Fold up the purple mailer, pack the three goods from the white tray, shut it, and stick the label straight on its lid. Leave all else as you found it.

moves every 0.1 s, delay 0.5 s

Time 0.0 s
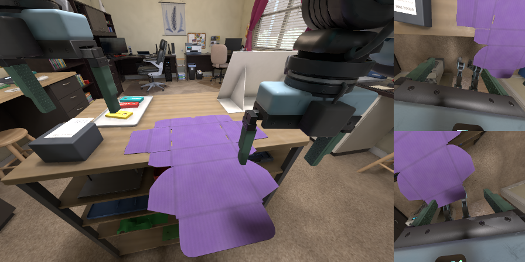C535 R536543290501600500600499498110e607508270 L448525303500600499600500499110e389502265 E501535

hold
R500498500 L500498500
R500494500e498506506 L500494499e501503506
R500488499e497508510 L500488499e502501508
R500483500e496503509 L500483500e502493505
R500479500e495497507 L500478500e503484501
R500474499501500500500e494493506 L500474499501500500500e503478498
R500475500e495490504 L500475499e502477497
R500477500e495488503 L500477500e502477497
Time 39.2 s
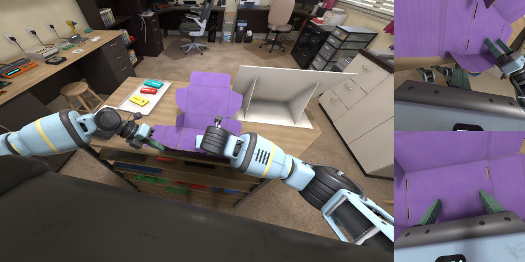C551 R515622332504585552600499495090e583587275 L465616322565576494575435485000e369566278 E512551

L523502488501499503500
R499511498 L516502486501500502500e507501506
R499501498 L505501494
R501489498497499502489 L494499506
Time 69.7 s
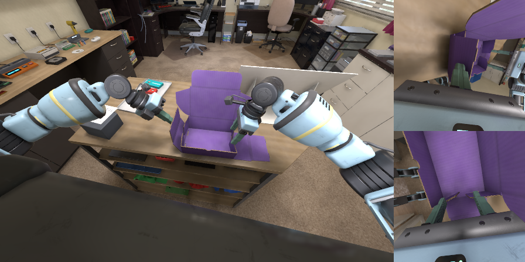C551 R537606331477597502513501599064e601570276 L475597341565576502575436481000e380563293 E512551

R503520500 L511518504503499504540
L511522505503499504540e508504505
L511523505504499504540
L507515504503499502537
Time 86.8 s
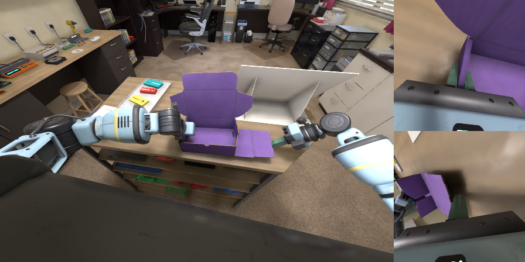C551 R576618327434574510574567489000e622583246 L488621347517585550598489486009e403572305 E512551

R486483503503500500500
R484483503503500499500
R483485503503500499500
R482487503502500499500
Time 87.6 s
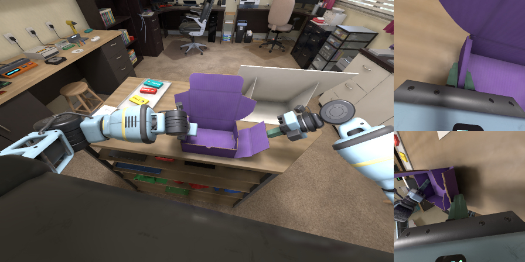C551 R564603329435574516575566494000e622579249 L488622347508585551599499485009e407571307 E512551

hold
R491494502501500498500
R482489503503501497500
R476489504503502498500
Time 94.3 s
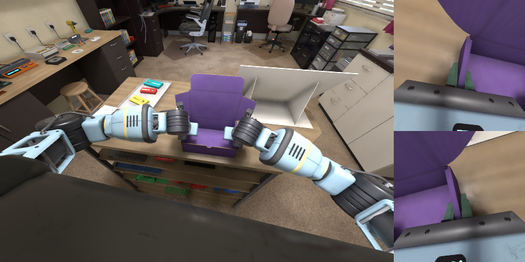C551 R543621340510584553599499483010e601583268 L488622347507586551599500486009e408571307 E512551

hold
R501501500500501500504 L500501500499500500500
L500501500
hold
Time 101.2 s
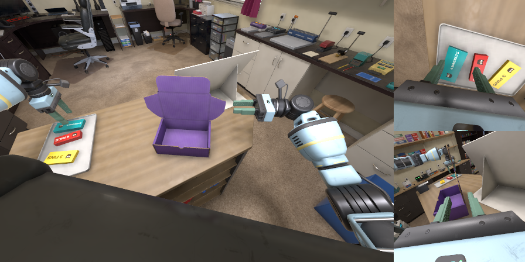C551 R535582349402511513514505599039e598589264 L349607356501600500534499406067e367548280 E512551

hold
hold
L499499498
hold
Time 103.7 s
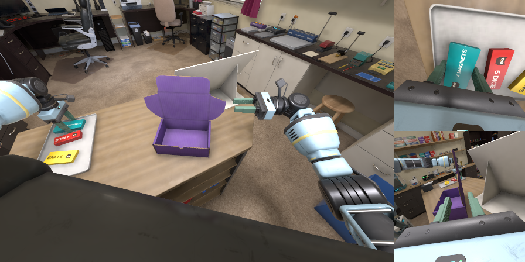C551 R536582350401507508508501600039e594587269 L344623356500600499524499403059e372555286 E512551

L500500500501500500492
hold
hold
L503482499
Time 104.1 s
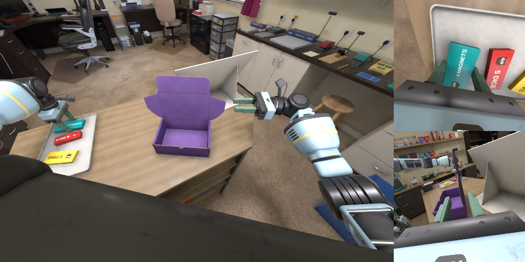C551 R536582350401507508508501600039e594587269 L344623356500600499524499403057e372555286 E512551

L508466498500498499500
L521465493500492500500
L535474488499487500500
L546480485499483499500
L555481483499480499500e488488480
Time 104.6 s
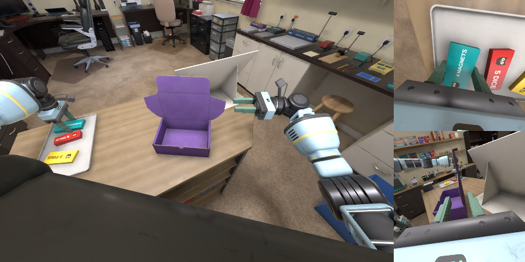C551 R536582350401507508508501600039e594587269 L344622356500600500524500403057e371554284 E512551

L561482481499478499500
L562482481500478499500
L563484481499477499500
L563486481499477499500
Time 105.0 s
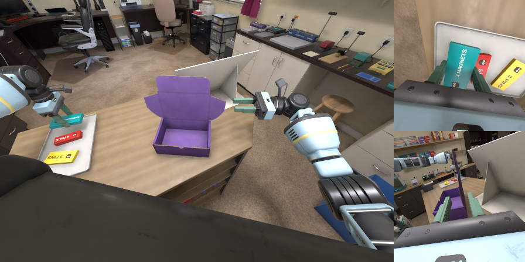C551 R536582350401507508508501600039e594587269 L355609353499600500537500407057e364548276 E512551

L564488481499477499500
L564491481499478499500
L566493481500477499500e510502518
L565494481500477499500
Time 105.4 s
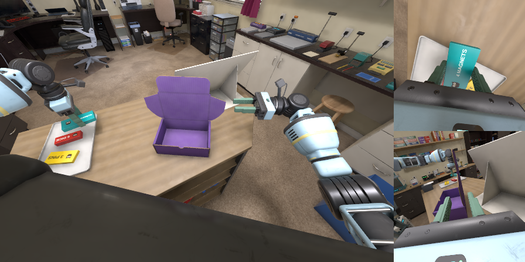C551 R536582350401507508508501600039e594587269 L380601346499600501564501423057e361546271 E512551

L566495481499477499500
L564497481499477499500
L564498485500480500500
L564499490500485500500e536507539
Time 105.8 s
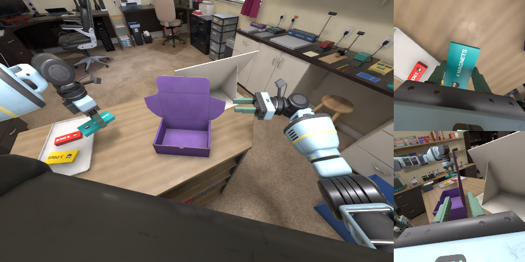C551 R536582350401507508508501600039e594587269 L407597338500600500586500449057e364547276 E512551

L563500497499491499500e541506539
L562502503500496499500e546506537
L561503506
L562504507
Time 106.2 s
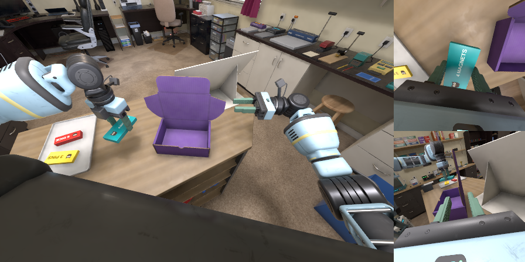C551 R536582350401507508508501600039e594587269 L431595331500600500597500476057e370549285 E512551

L563503507
L562503508
L555507510
L543513515e541502509
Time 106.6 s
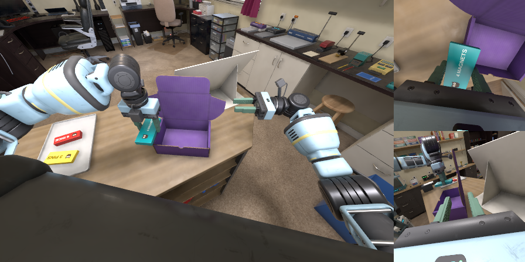C551 R536581350401507508508501600039e594587269 L458594329500600500600500492057e387552301 E512551

L526513515
L510507509
hold
hold
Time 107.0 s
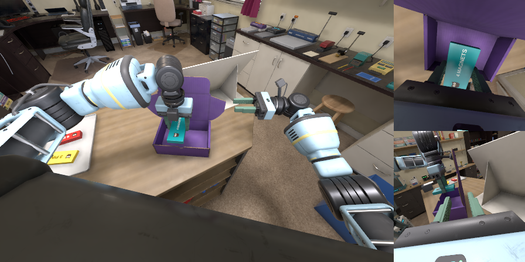C551 R536582350401507508508501600039e594587269 L488597332500600500600500492057e417555314 E512551

hold
L499516500
L499533500
L499541500
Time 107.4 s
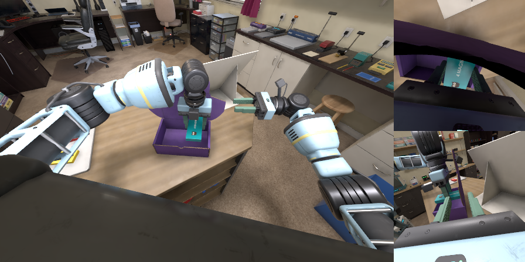C551 R536582350401507508508501600039e594587269 L498601337500600500600500492057e424555316 E512551

R500500500 L499538500500499500500
L500531499
L500523499500500500510
L500514500
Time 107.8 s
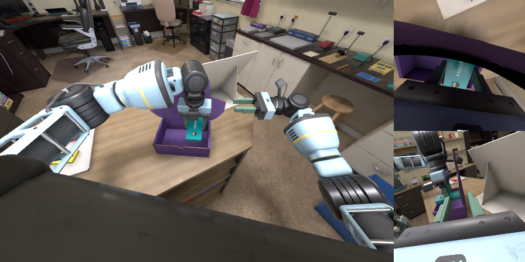C551 R536582350401507508508501600039e594587269 L497603337500600500600500491057e424557316 E512551

L500508500
hold
hold
hold
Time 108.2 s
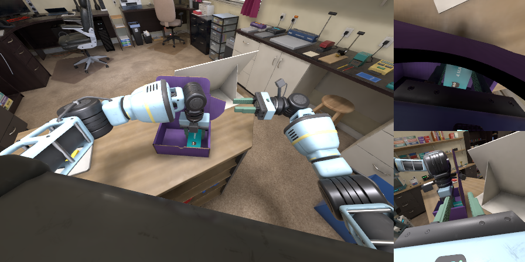C551 R536582350401507508508501600039e594587269 L497620337500600500600500492057e424566313 E512551

L499477500e498486504
L499454500e497475507
L498443500
L493450498
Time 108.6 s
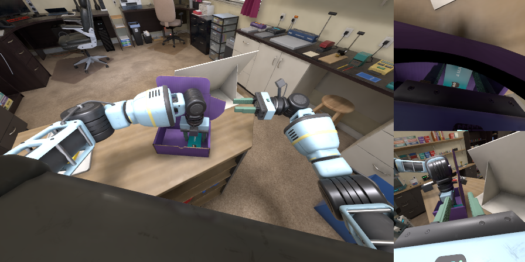C551 R536582350401507508508501600039e594587269 L497623337500600500600500492067e424567313 E512551

L477462496
L458477492
L443489490
L435494488e439495478
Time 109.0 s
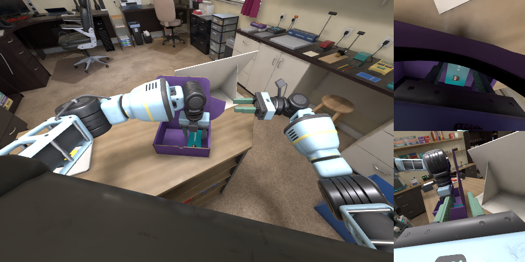C551 R536582350401507508508501600039e594587269 L497611337500600500600500492067e423559315 E512551

L434497487e439493472
L435497487
L434497488499501500500
L433499488499503500500
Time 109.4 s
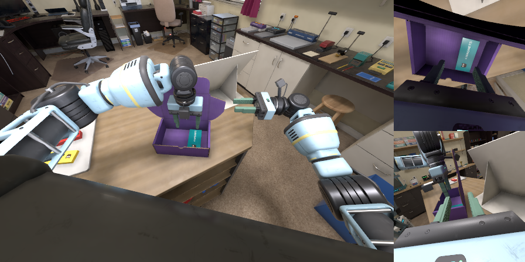C551 R536582350401507508508501600039e594587269 L487597335500600500600500492067e414554314 E512551

L434501488500514500500
L434502489500525501500
L434503490500530501500
L433504489500531501500
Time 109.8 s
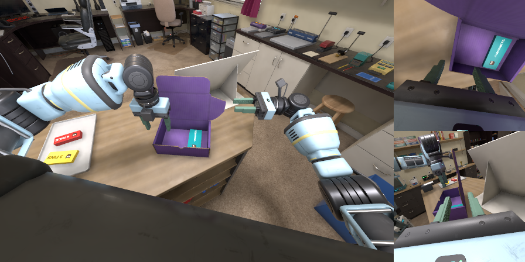C551 R536581350401507508508501600039e594587269 L456594329500600500600500492067e382551297 E512551

L433506489500532501500
L433509490500532500500
L434512490500531500500
L437513491500530501500
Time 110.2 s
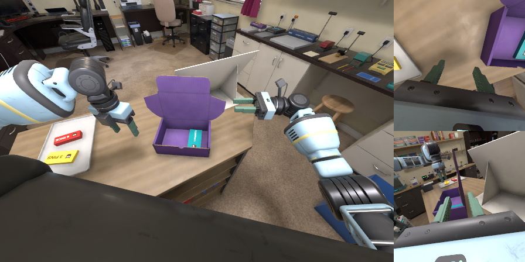C551 R536582350401507508508501600039e594587269 L427595324501600500594500467067e364547275 E512551

L438515491500530501500e494490466
L436517491500531501503
L437517491500531500500
L441517490500529500500
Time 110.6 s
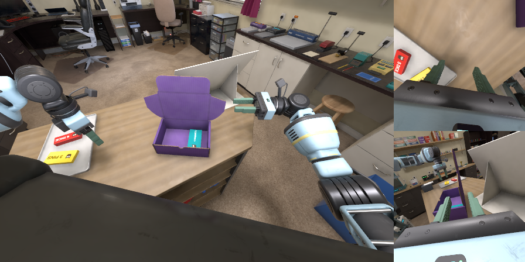C551 R536582350401507508508501600039e594587269 L398598319501600500570499428067e355539253 E512551

L464510494501518501500
L487504498
hold
hold
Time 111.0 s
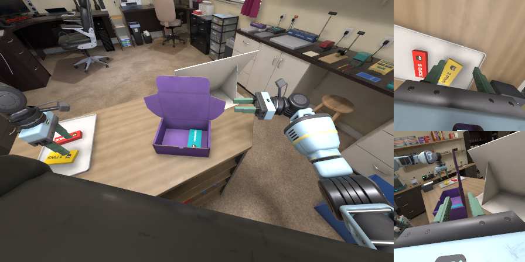C551 R536582350401507508508501600039e594587269 L371605315501600499532499405070e353535241 E512551

hold
hold
L501515501
L502530502
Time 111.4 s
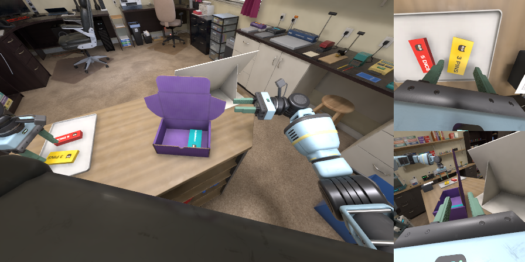C551 R536582350401507508508501600039e594587269 L358608313500600500511500401070e353533238 E512551

L502532502
L501524501500501500500
L500515500
L500510500
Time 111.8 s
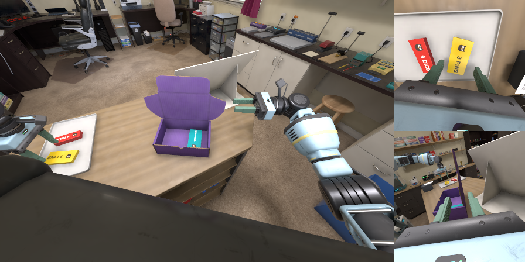C551 R536582350401507508508501600039e594587269 L358609313500600500511500401070e353533238 E512551

hold
hold
hold
L500500499500500500488
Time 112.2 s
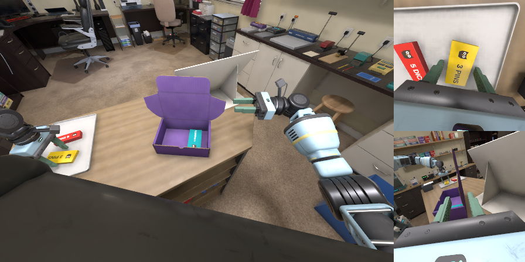C551 R536582350401507508508501600039e594587269 L359621313500600500510500401070e353536243 E512551

hold
hold
hold
L500500500500500500490
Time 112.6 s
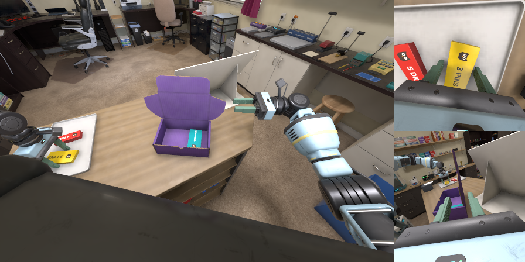C551 R536582350401507508508501600039e594587269 L359623313500600500510500401070e353536243 E512551

hold
hold
hold
L500500500500500500492
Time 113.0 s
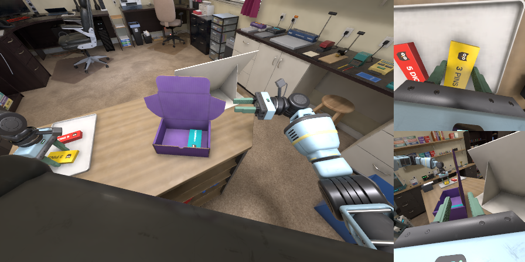C551 R536582350401507508508501600039e594587269 L359623313500600500510500401058e353536243 E512551

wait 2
L503482501
L509465502500498500500
L527461504500488500500e499501494
L546468506499477499500
L557473509499471500500
L561478509499470500500
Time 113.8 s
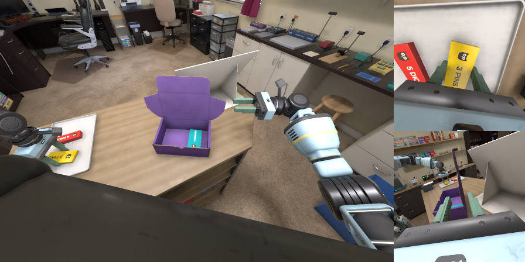C551 R536582350401507508508501600039e594587269 L359622313500600500510500401054e353535242 E512551

L563479510500470500500
L564481510500470499500
L563485510500470499500
L565488510500469499500
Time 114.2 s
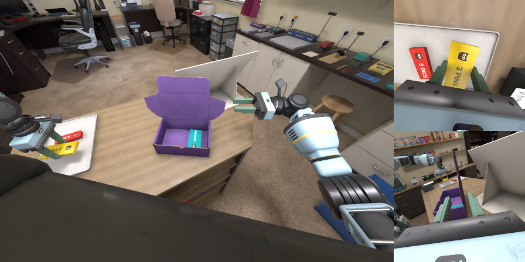C551 R536582351401507508508501600039e594587270 L373607316500600500532500405054e353537245 E512551

L566491510500468499500
L567493510500468500500
L566495510500468500500
L566498511500470499500e538512552
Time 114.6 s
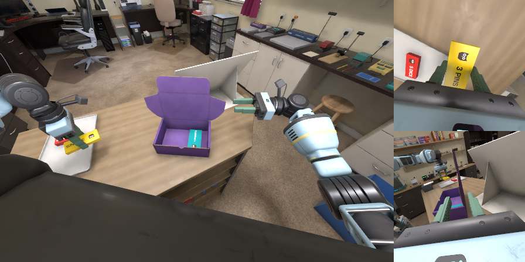C551 R536582350401507508508501600039e594587269 L396600320500600500565500424054e355540255 E512551

L564500512500479499500e543509549
L562502511500490500500e547509544
L562503512e549508539
L559507513
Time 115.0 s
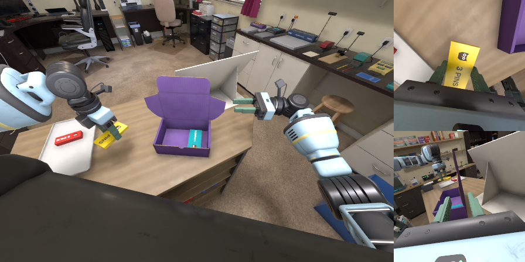C551 R536582350401507508508501600039e594587269 L424596324500600500592500461054e364547276 E512551

L548513517500500499500
L534516519
L517512513
L505505505
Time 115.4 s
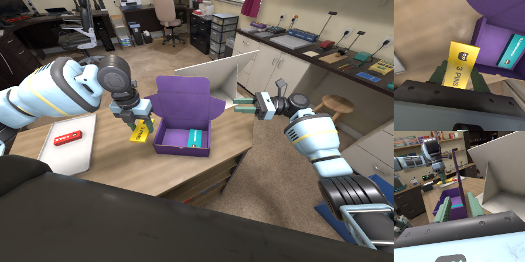C551 R536582350401507508508501600039e594587269 L452595329500600500600500491054e383551298 E512551

hold
hold
L499516500
L500533500
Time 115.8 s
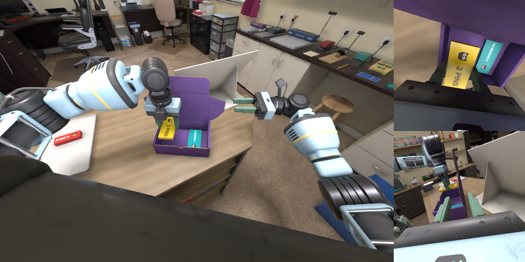C551 R536582350401507508508501600039e594587269 L474600336500600499600500492054e403555309 E512551

L500541500
L500538500
L500530500e500510497
L500523500500500500510
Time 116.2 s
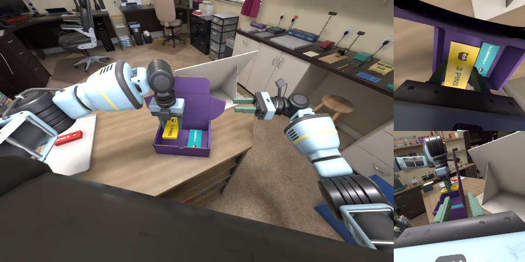C551 R536582350401507508508501600039e594587269 L474601337501600500600499492054e403557309 E512551

L500514501500500500503
L500509500500500500503
L500503500
hold
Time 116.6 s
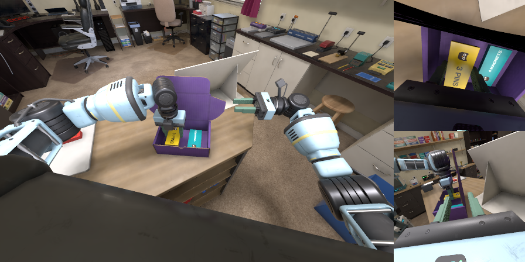C551 R536582350401507508508501600039e594587269 L474618336500600499600500492054e403563307 E512551

hold
hold
hold
L500475500
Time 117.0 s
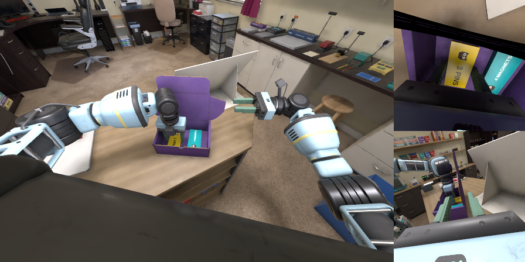C551 R536582350401507508508501600039e594587269 L474623337500600500600500492061e403565307 E512551

L499451500
L497442499
L491449496e492475502
L472462491
L452477486
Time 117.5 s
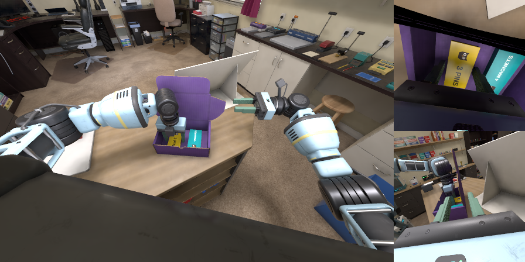C551 R536582350401507508508501600039e594587269 L474620336500600500600500492065e403564307 E512551

L438489482
L433494482500501500500
L431497487499508500500
L430499495499515501500
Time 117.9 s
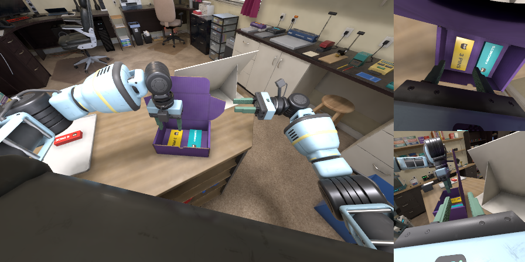C551 R536582350401507508508501600039e594587269 L469598335500600500600500492065e397554307 E512551

L430502501500520501500
L430505505500522500500
L428507506500523500500
L428509506500523501496
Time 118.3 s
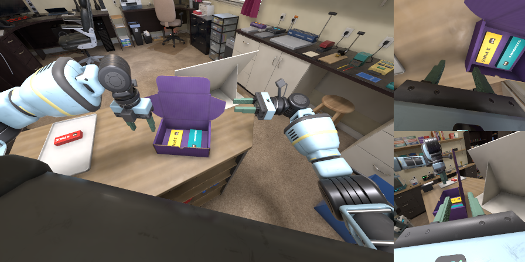C551 R536582350401507508508501600039e594587269 L441594328501600500599499488065e375550290 E512551

L431511506500522501500
L432513507500522501493
L433515506500523501500
L432517506500523500496
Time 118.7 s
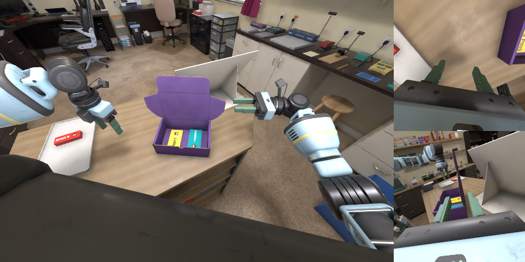C551 R536582350401507508508501600039e594587269 L411596329501600500590499457065e361545270 E512551

L432519506501522500500
L437518506501521501500
L461511504501513501500
L487504502500505501500
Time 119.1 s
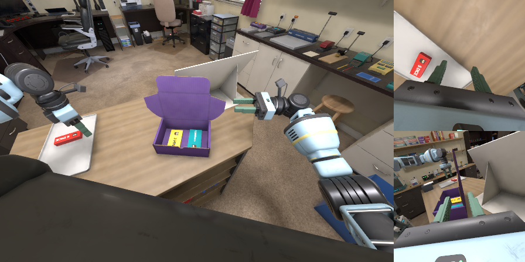C551 R536582350401507508508501600039e594587269 L381601332500600499572499430058e356542259 E512551

hold
hold
hold
L500501500
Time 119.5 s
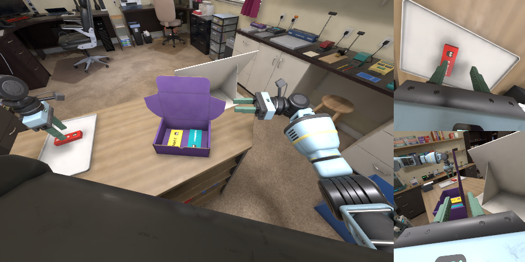C551 R536582350401507508508501600039e594587269 L357608333501600500550499414054e356541257 E512551

L496508504500501500500
L489520510500503500500
L487528512500504500500
L491528508
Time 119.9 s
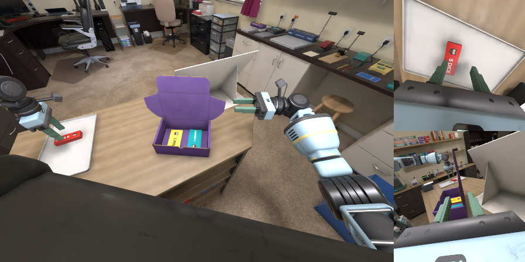C551 R536582350401507508508501600039e594587269 L356608334500600500550500413054e356542258 E512551

L496522503
L499516501
L499509500
L500504500
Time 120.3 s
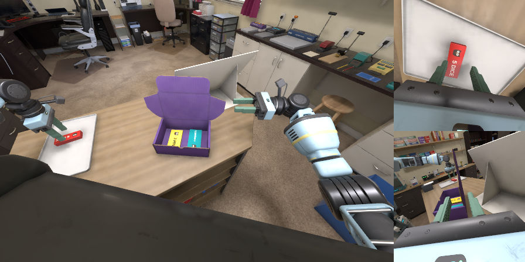C551 R536582350401507508508501600039e594587269 L353615337500600499546499411054e357545262 E512551

hold
L500500500
L500499500500501500490
L500500500
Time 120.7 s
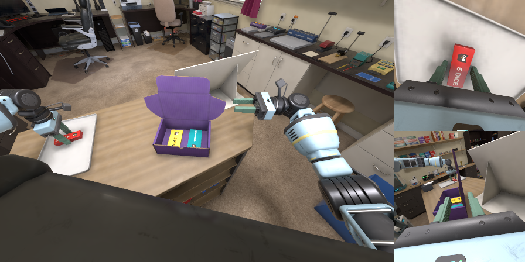C551 R536582350401507508508501600039e594587269 L352622338500600500546500411054e358547264 E512551

L500500500
hold
L500500500500500500488
hold
